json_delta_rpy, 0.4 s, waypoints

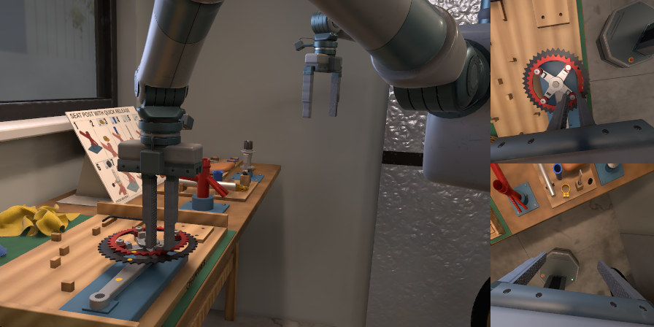R 510 -113 1087, 0 0 -100, 0 -100 0, 128. L 382 552 896, 0 0 -100, -85 -53 0, 20. Camera -173 958 1158, 66 -73 -18, -73 -68 4

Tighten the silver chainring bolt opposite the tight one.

{"right": {"position": {"x": -0.2, "y": 0.1, "z": 0.1}, "rotation": {"roll": 0.1, "pitch": 0.0, "yaw": 0.0}}, "left": {"position": {"x": -0.2, "y": -0.4, "z": -0.6}, "rotation": {"roll": -0.1, "pitch": -0.3, "yaw": 57.8}}}
